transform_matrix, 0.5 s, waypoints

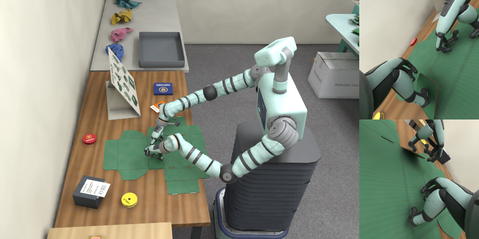R 625 -33 1, 0 0 -100, 63 78 0, 28, tips 13 12 90, 13 68 91, 5 37 62. L 639 100 33, 13 -4 -99, -95 27 -13, 29, tips 12 -11 90, 13 -68 91, 6 -36 63. Base. Camera 562 1271 1292, -3 -76 -65, -100 1 4
right matrix: -0.778 0.629 0.000 0.625 0.629 0.778 0.003 -0.033 0.002 0.002 -1.000 0.001; gripper: 0.028; thumb: 0.013 0.012 0.090; index: 0.013 0.068 0.091; middle: 0.005 0.037 0.062
left matrix: -0.277 -0.953 0.127 0.639 -0.961 0.274 -0.037 0.100 0.001 -0.132 -0.991 0.033; gripper: 0.029; thumb: 0.012 -0.011 0.090; index: 0.013 -0.068 0.091; middle: 0.006 -0.036 0.063
base: 0.000 0.000 0.000

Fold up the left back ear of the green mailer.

right matrix: -0.778 0.629 -0.003 0.629 0.629 0.778 0.003 -0.044 0.004 0.000 -1.000 0.030; gripper: 0.030; thumb: 0.013 0.011 0.090; index: 0.012 0.070 0.092; middle: 0.005 0.037 0.063
left matrix: -0.273 -0.953 0.130 0.639 -0.962 0.271 -0.030 0.095 -0.006 -0.133 -0.991 0.055; thumb: 0.012 -0.010 0.090
